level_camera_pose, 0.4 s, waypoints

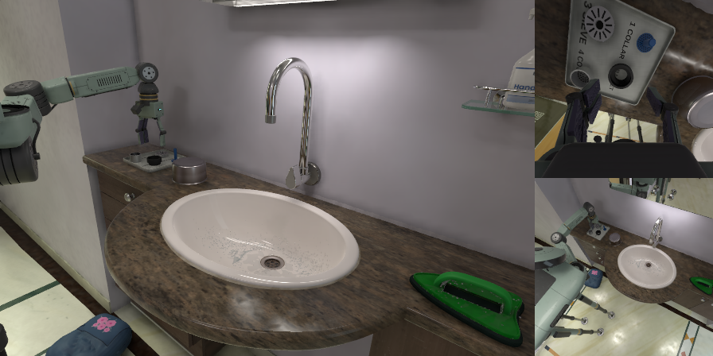R -420 329 1201, 0 100 0, 94 0 -35, 74. Base. Camera 1269, 1 36 93, 100 -4 0
R395582550500600500594500465074 B500500500

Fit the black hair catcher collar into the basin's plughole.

R394583552500600500593500464074
